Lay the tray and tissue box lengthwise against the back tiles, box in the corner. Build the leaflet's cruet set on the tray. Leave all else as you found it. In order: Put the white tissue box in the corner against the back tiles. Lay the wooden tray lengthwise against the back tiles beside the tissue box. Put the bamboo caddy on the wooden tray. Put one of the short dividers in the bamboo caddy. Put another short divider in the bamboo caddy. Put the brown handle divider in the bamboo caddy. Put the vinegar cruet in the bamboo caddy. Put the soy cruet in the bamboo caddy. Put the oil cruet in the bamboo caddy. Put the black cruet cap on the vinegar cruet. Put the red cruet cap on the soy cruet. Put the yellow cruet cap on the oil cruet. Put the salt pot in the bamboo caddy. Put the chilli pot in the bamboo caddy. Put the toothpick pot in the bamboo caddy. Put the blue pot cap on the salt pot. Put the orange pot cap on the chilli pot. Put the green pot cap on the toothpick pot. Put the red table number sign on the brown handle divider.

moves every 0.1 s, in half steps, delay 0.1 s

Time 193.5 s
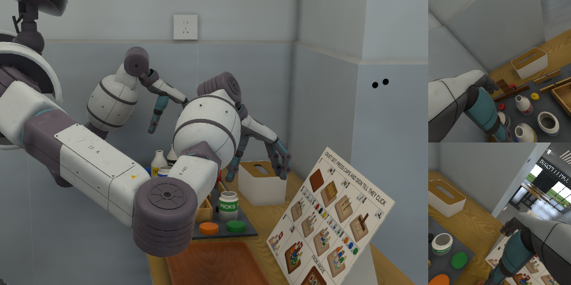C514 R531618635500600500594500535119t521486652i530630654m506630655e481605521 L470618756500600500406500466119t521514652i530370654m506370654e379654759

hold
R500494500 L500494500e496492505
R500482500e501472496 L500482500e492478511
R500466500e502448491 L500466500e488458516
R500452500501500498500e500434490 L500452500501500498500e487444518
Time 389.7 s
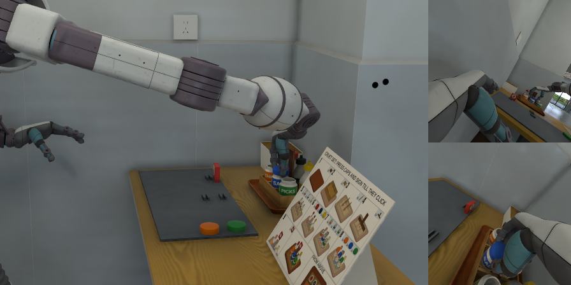C514 R558640724499600508488492599045t521524653i534588654m509591654e493557616 L383632743584538463451529418119t521514652i530370654m506370654e218609704

R500504500488500498500
hold
hold
hold
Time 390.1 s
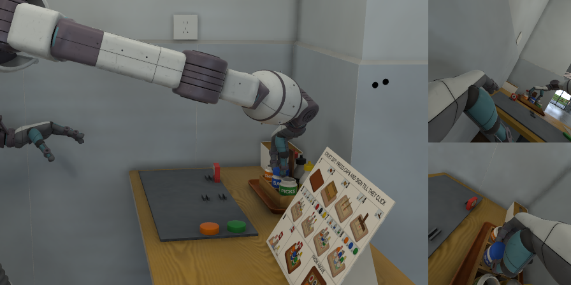C514 R559640725500600500488500599045t521524653i534588654m509591654e494554619 L383633743584538462451529418119t521514652i530370654m506370654e218609704

hold
R500504502t502524495i499488498m499488497
R500508500t504536490i498482495m499482494
R500512500t504537489i498481495
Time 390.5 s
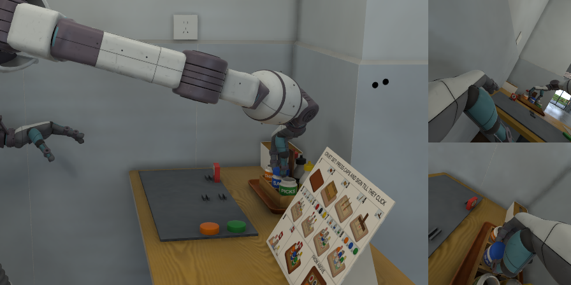C514 R558640724500600500488500599044t521524653i534588654m509591654e494554619 L383633743584538462451529418119t521514652i530370654m506370654e218609704

R500514498t504538489m499482494
R500518498t504538489
R500522498
R500528498
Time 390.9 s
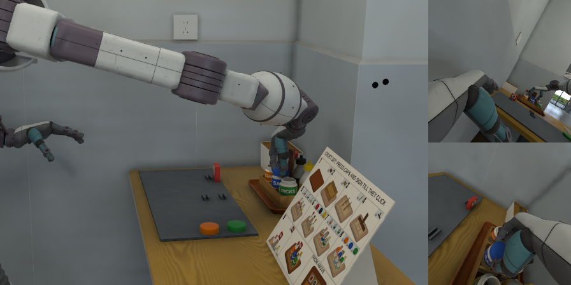C514 R558641725501600500488500599043t521525653i534587654m508590654e494555620 L382632743584538462451529418119t521514652i530370654m506370654e218609704

R500532498
R502534498
R502538498
R500544498
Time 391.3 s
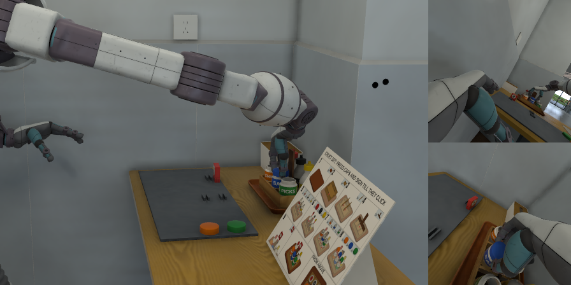C514 R558642725501600500488500599042t521525653i534587654m508589653e494555620 L382633743584538462451529418119t521514652i530370654m506370654e218608704

R500548498
R506508501 L508502503
R508506501 L508502503
hold
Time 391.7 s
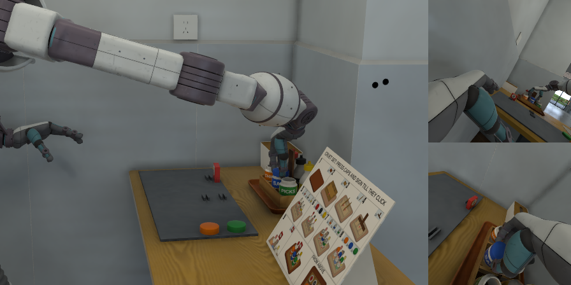C514 R558642725501600500488500599042t521525653i534587654m508589653e494556621 L382633743584538462451529418119t521514652i530370654m506370654e218608704

hold
hold
hold
hold
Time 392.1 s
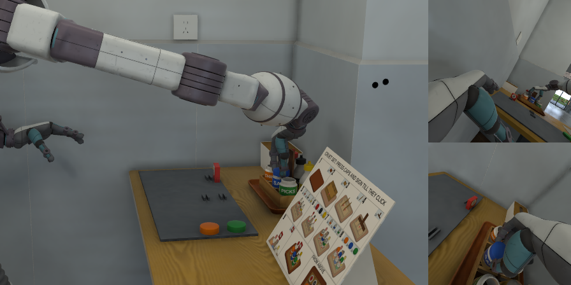C514 R559642725500600500488500599042t522525653i534587654m508589653e494556621 L382633743584538463451529418119t521514652i530370654m506370654e218608704

R502506500t501520496i499491498m500491498
R502504498t499500500i500499500m500499500
R502502498t500499500i500501500m500501500
hold
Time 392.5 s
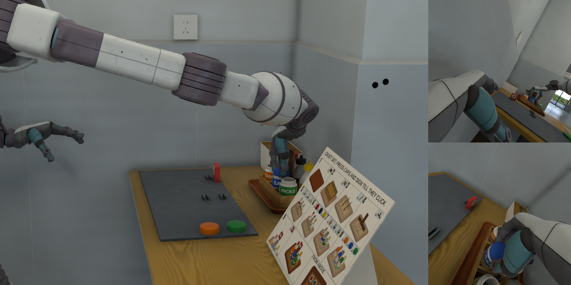C514 R559641725500600500488500599044t522524653i534587654m508589654e494555620 L382633743584538463451529418119t521514652i530370654m506370654e218608704

Rt500501500i500501500m500501500
R500498500t500500499i500501500m500501500
R500476500t500496500i500505500m500505500
R497454495t500493500i499511500m500510500
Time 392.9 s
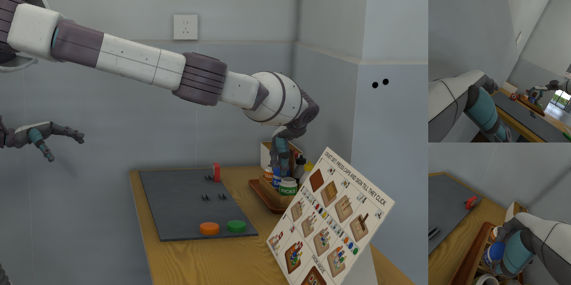C514 R559641725500600500488500599048t522522653i534589654m508591654e494555620 L383633743584538462451529418119t521514652i530370654m506370654e218608704

R479452468t499490500i499513500m501512500e501466441
R453476438500498500500t499494500i499509500m501508500e493470408
R437500413m501502500e484478386
R430512405502496502500m500500501e477484383
